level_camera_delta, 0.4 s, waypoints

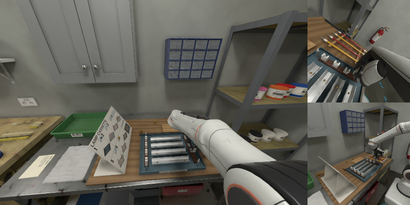R 261 565 452, 4 100 2, 100 -4 8, 9, tips 21 51 176, 33 82 178, 8 82 178, -15 60 80, -31 59 73. Base. Head -5 28. Camera 680, 0 46 89, 100 0 0

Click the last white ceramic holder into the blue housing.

R513538477499501499491t505536484i497480492m500483491r500500500l501500501 B500500500
